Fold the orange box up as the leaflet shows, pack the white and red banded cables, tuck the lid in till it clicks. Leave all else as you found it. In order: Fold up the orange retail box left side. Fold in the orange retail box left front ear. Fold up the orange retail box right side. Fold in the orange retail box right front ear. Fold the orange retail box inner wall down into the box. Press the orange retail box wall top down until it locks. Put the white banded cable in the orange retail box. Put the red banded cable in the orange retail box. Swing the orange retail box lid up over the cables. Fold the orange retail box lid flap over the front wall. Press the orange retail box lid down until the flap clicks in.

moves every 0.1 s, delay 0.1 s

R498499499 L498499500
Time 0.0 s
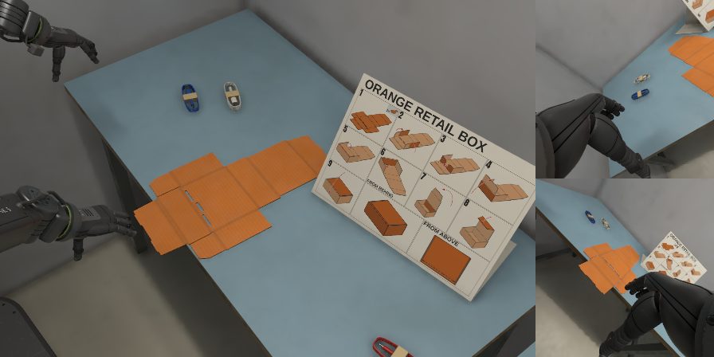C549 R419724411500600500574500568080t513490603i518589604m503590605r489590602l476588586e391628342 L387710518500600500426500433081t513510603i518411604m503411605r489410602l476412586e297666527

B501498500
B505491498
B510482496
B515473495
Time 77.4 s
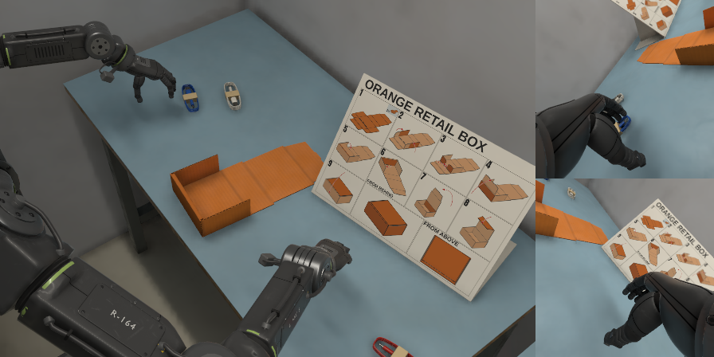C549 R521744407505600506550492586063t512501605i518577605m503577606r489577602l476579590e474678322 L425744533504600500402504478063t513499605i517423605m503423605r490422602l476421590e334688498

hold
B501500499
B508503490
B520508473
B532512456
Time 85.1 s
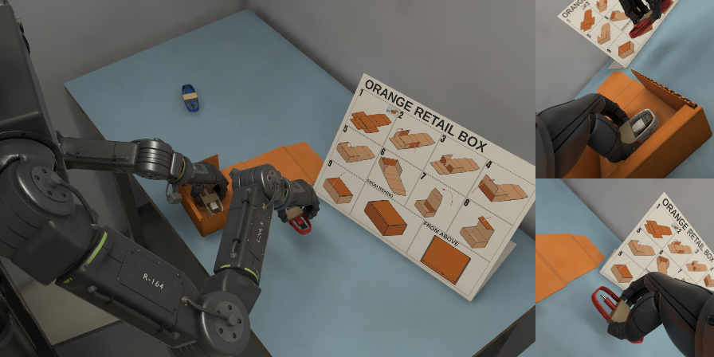C549 R509743443505600503578495563030t513512604i518556605m503555606r490553603l477550592e474697353 L463763467506600503411507456031t512486604i517443605m504442605r489442602l477447592e365718469

Lt500485498i500508498m500504499r500503499
Lt500495500i500503500m500501500r500501500
R499499500 L500500501t500501500i500499500m500499500r500499500l500499500
L501500502i500499500m500499500r500499500l500498500
L502500502t500501500i500498500m500498500r500498500l500497500
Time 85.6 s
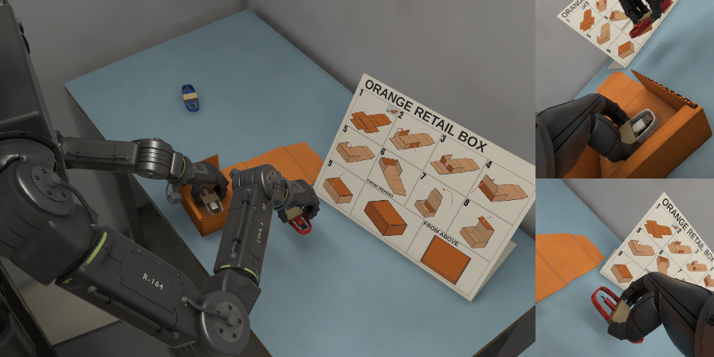C549 R509743443505600503578495563030t513512604i518556605m503555606r490553603l477550592e474697353 L463763467506600503410507456034t512488605i518441606m504441606r489441602l477446592e365718469

L503500502t500502500i500497500m500497500r500497500l500497500
L504498503t500504500i500493500m500493500r500493500l500493500
L503488503502502496500t500509500i500488500m500488500r500489500l500483500
Rt499522496i499490497r501495498 L502475504503504493500t500513499i500485499m500485499r500487500l500480499
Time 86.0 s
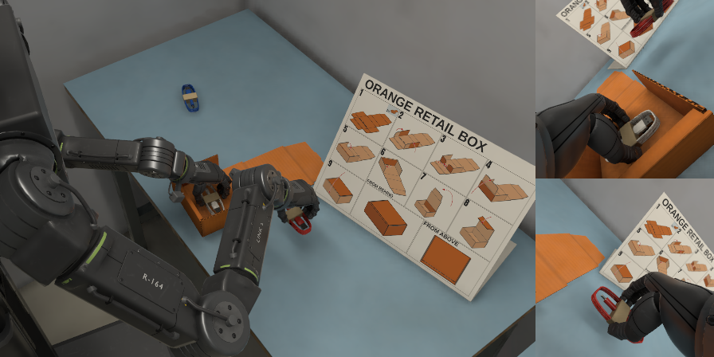C549 R509744443505600503578495563030t513512604i518556605m503555606r490553603l477550592e474697353 L465761468508600504410509457051t512495605i518431606m503431606r489432602l476432592e366718470

L501466503504505491500t500508500i500489500r500488500e491496513
L501463504504505491500t500502500i500494500m500494500
L501463503504505490500t500498500l500498499
L498465506504505491500
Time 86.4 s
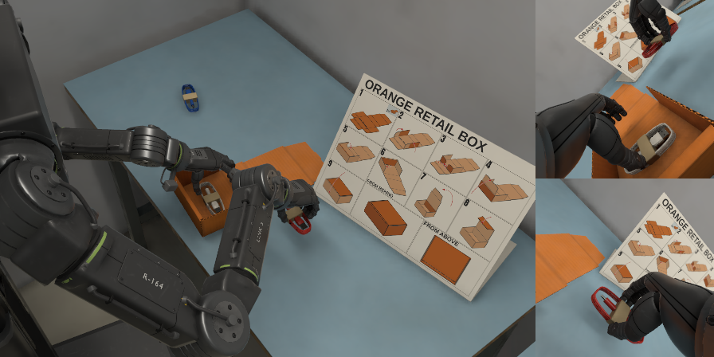C549 R509743443505600503578495563030t513512605i517555605m503554606r490553602l477550592e473697353 L466749470518598507409520463065t512500604i518423606m503422605r489422602l477422591e363717474

L486475515500505494500
R496499502 L472485526496505498500l501501500
R481499514502500498500 L461492534493504501500l501501501
R463499529504499496500 L457494537492504502500
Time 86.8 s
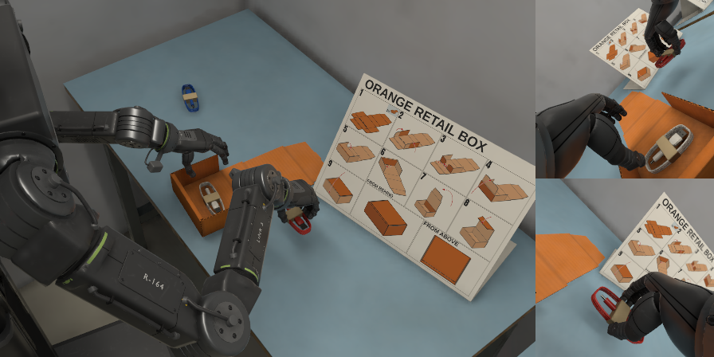C549 R508743444505600503578494562030t513512605i517555605m503554606r490553602l477550592e473697354 L459743477523597503408523467064t512499604i518423606m503422606r489422602l477422590e353711484

R450499539505499494500 L457495537492504503500e460459550
R446499542505499493500 L457495537492504503500l500499500e463451551
R445499542506499493500 L458495537491504503500
R446501541506498494500e475517533 L461495534492504502500
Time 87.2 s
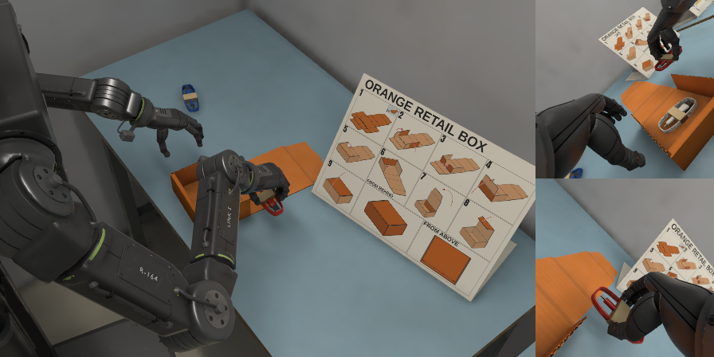C549 R490743459513599509576484563030t513512605i517555605m503554606r490553602l477550592e465705364 L443741490520598492406517470064t512499604i518423606m503422606r489422602l477422591e339695502

R448509539504500496500e474515535 L473496523
R454519536502502498500 L486498510498501501500
R468536526497505504500
R482547516494507508500
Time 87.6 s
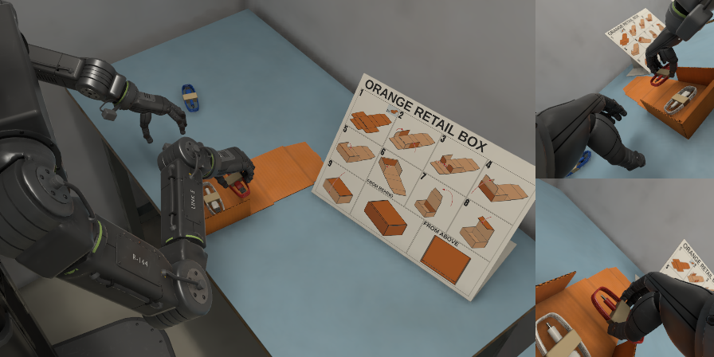C549 R474750472515598511577481561030t513512605i517555605m503554606r490553602l477550592e456710377 L436740496518597487405514471064t512499604i518423606m503422606r489422602l477422591e334684509

R493544507493506509500
R497532502495505507500 L500499499
R499517499t501522496i500490497r500498499
R501516497499501502500
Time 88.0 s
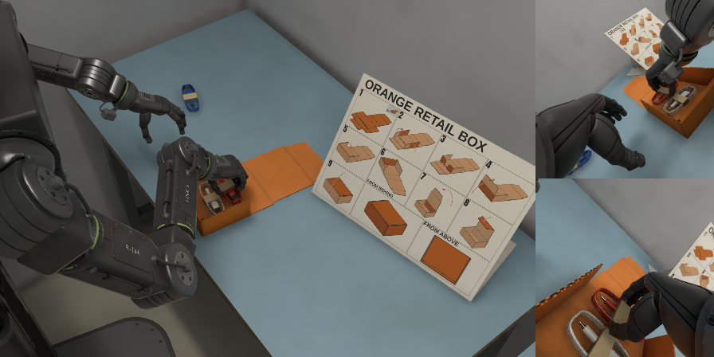C549 R472759475506600504582493557030t510513604i518556605m503556607r490555603l477550592e452710384 L436740496518598488405514471064t512499604i518423606m503422606r489422602l477422591e334684509

hold
Rr500496499
hold
hold
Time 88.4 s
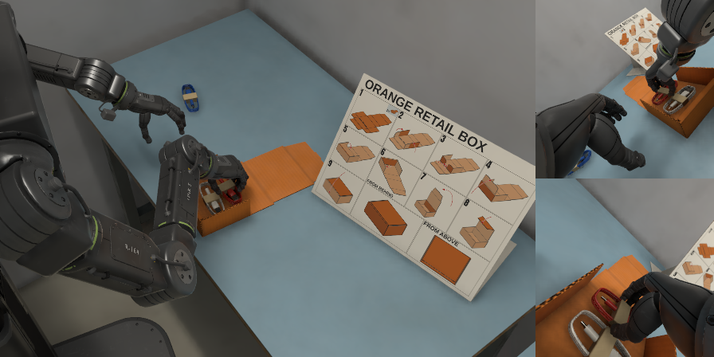C549 R472759475504600503582495557030t510513604i518556605m503556607r489556603l477550592e452710384 L436740496518598488405514471064t512499604i518423606m503422606r489422602l477422591e334684509

hold
L503500501
hold
hold
hold
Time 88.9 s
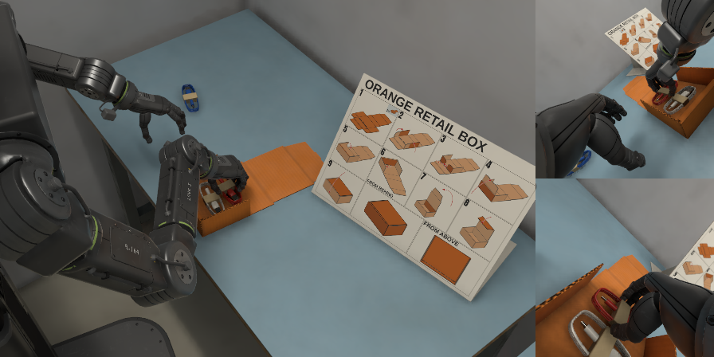C549 R472759475504600503582495557030t510513604i518556605m503556607r489556603l477550592e452710384 L436740496518598488405514471064t512499604i518423606m503422606r489422602l477422591e335684509

R502506497
R503498497e503499497
R506497499e505498499
R508498501
R506502501
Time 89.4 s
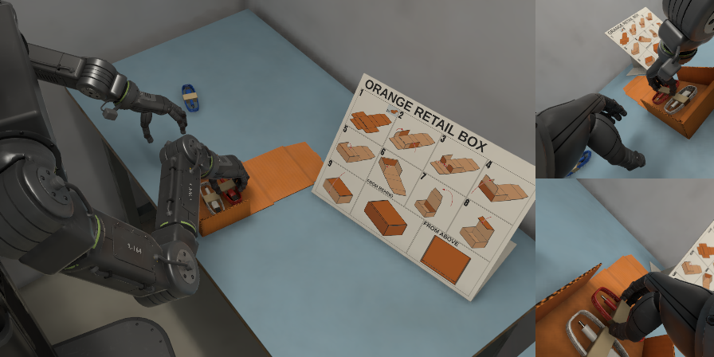C549 R474759475505600503582494557030t513513604i518556605m503555607r490555603l477550592e453709384 L437740497518598487405514471064t512499604i518423606m503422606r489422602l477422591e335684509

R503506500 L499499498
R500509499t500521496
R499510499
R498507498
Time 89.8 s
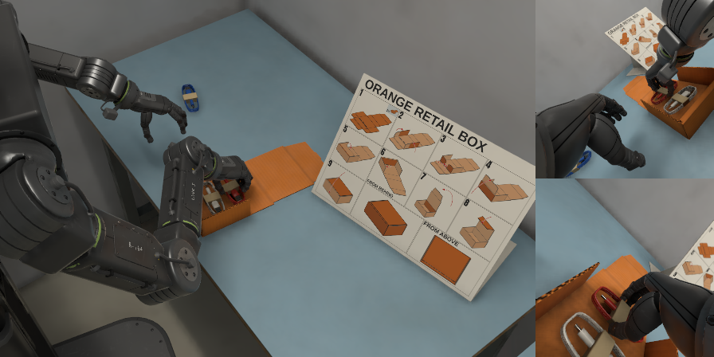C549 R474761475506600504582493557030t513513604i518556605m503555607r490555603l477550592e453709384 L437740496518598488405514471064t512499604i518423606m503422606r489422602l477422591e335684509

R496504497
R495502495t499521496
R494501495
hold
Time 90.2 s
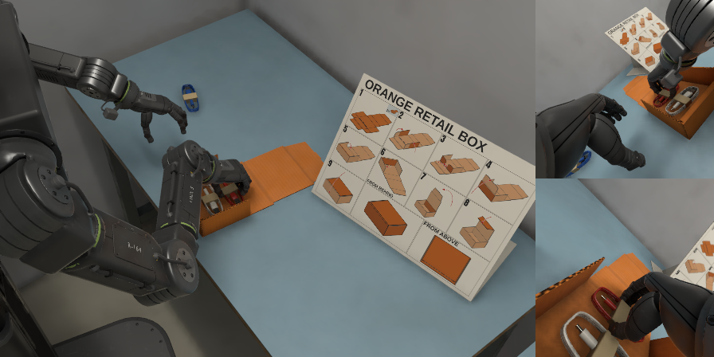C549 R473763474506600504582493557030t512513604i518556605m503555607r490555603l477550592e452710383 L437740496518598487405514471064t512499604i518423606m503422606r489422602l477422591e335684509

hold
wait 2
Rt499511499i500494499m500496499r500499500 L501500499t500494500i500504500m500505500r500505500l500506501
R500500499t501500500i500500501m500499500r500499500 L501500500t500488500i500510500m500511500r500510500l500511501
R502500500t500499500i500501500m500501500r500501500l500501500 L501499500t500487500i500511500m500512500r500511500l500512500
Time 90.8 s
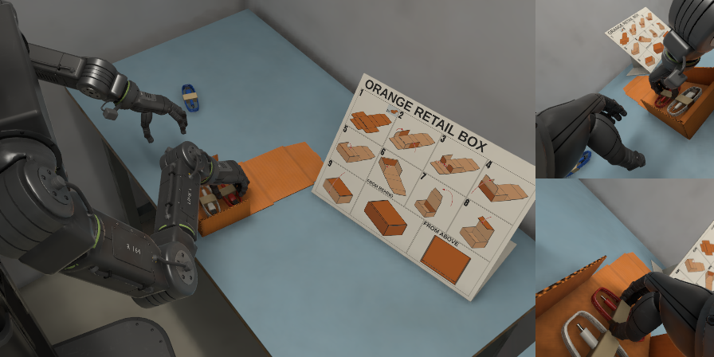C549 R473763474506600504582493557031t512512605i518557606m503556607r489555603l477550592e452710383 L437740496518598487405514471058t512496604i518425606m503425606r489425602l477426592e335685509

R504500502t500498500i500501500m500501500r500502500l500502500 Lt500488500i500511500m500512500r500512500l499508499
R506500503t500498500i500502499m500502499r500503500l500503500 L500499499t500491500i500510500m500506500r500505500l499502499
R506498503t500498500i500503500m500503500r500503500l500504500 Lt500498500i500506500m500506500r500506500l500503500
R506488501502499497500t500495500i500510500m500512499r500512499l501510500 Lt500498500i500504500l500503500
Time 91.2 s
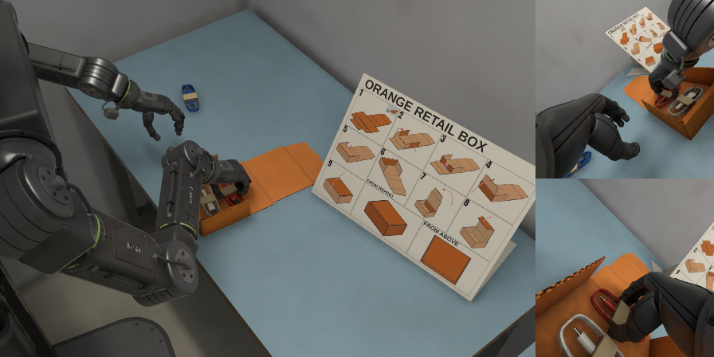C549 R474763475506600504582493557037t512508604i518559606m503558606r489558603l477553592e452709384 L437740497518598487405514471030t512482604i518440606m503439606r489437603l477436591e335685509

R504476500504497494500t501490500i500514500m500516499r500513500l499521500 Lt501498499i500503499m500502499
R504467499506495492500t501489500i500516500m500517499r500517499l499521500 Lt501490498i500506499m500503499
R503463498507494492500t501494499m500510499l500514499e513497486 L500500495t500499500i500501500m500501500
R503463498507494492500t500499500 L504502481502500502500t500496500i500502500m500502500
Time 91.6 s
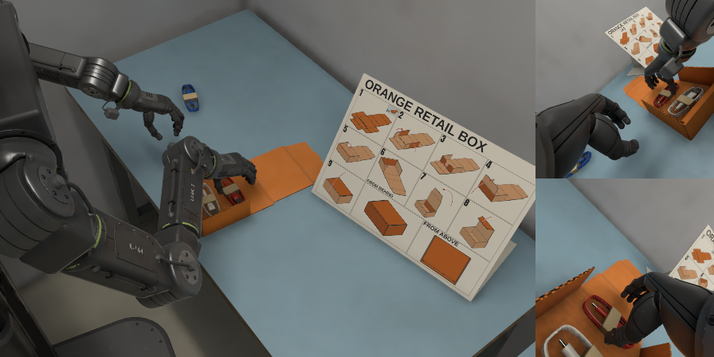C549 R476753476513599510578483560066t513498604i518576606m503577606r489576602l476576591e455709381 L437740496518598487405514471021t513477603i518444605m503442605r489440602l477439592e335685509

R504465498507495493500t500503500r500502500l500503499 L509505465504499504500t499504501i500497500m500499500
R506475496508499500500l500502499 L512506453505499505500m500499500
R509486492509503509500 L513506448505499505500
R511494489511505515500t500501500 L514506447505499505500t500501500
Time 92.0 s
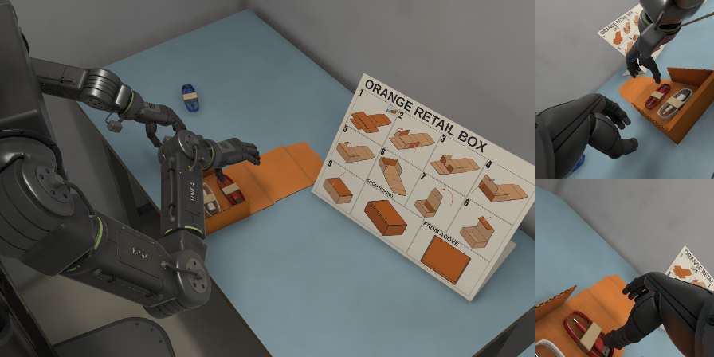C549 R478744475516597518576476561064t513500604i518578606m503578605r489578602l477577591e458708376 L440742485514599492405511471025t512480604i518442605m503442605r489440602l477439592e340698498

R511497489511506517500 L514506447506499505500
R511497489511506518500 L514506447506499505500
R511497489511507518500e504499482 L513505450505499505500
R511498488511507518500 L509503465503500504500
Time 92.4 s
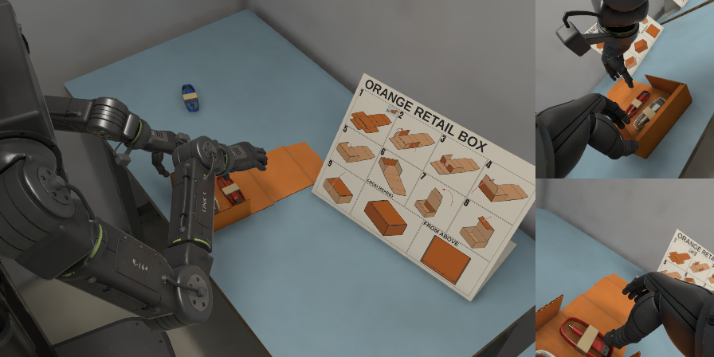C549 R482742472495595532585487551064t513501604i518578606m503578605r489578602l477576591e459709370 L446745465507600500405507470026t512480604i518442605m503441605r489440602l477439592e349711481

R510498489512507518500 L504501482502500502500
R510498489512507518500
R510498490511507518500
R510498490511506518500
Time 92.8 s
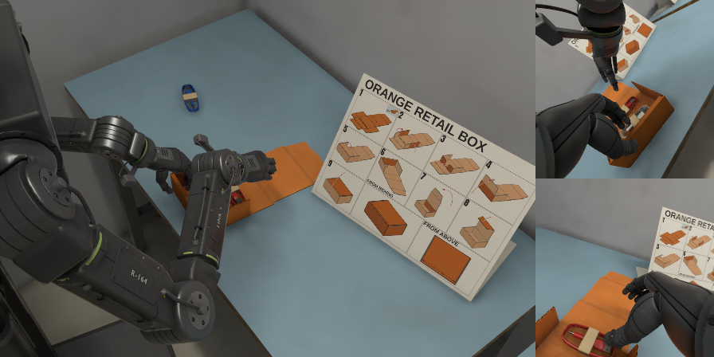C549 R485742469480587544590498544064t513501604i518578606m503578605r489578602l477576591e459709363 L447745461505600502405505470026t512480604i518442605m503441605r489440602l477439592e351713477

R511499489511506518500
R510499489511506518500
R510499489511507518500
R509499489511507517500
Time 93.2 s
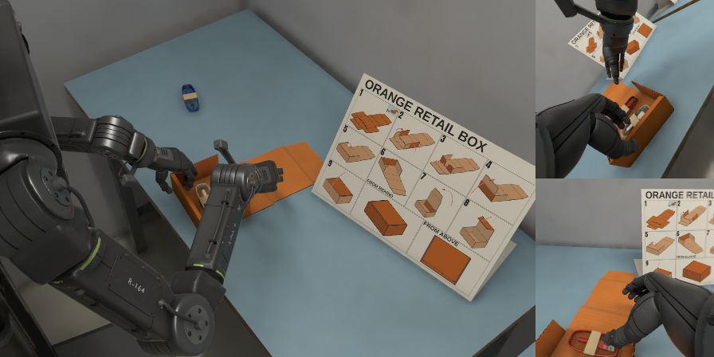C549 R488741465464573559592515537064t513501604i518578606m503578605r489578602l477576591e459708358 L447745461505600502405505470026t512480604i518442605m503441605r489440602l477439592e351713478

R510499489511507517500
R509499489511507518500
R509499490511507518500e504496488
R509501490511507518500e504496489
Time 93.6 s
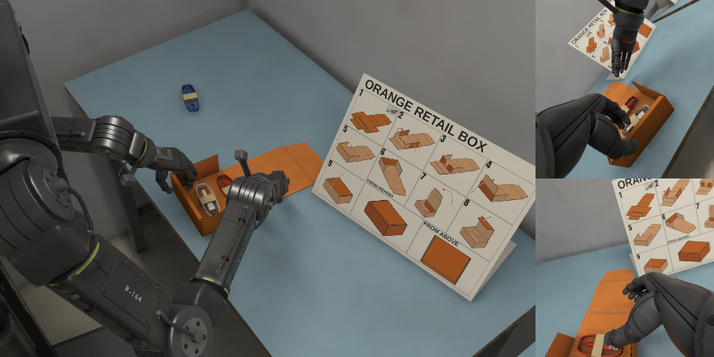C549 R491740463457557570590528533064t513501604i518578606m503578605r489578602l477576591e459708354 L447745461505600501405505470026t512480604i518442605m503441605r489440602l477439592e351713478

R510502490510507518500e504496491
R510503490509507519500e502498493
R510505491508507519500
R510510493506507519500
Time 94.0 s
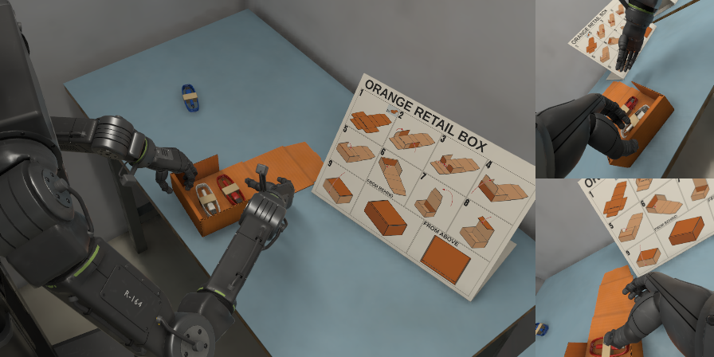C549 R495740460452538579585544530064t513501604i518578606m503578605r489578602l477576591e460707351 L447745461505600501405505470026t512480604i518442605m503441605r489440602l477439592e351713478

R510516495503507520500
R510525500498506519500
R509530503493504518500
R506524504493502512500
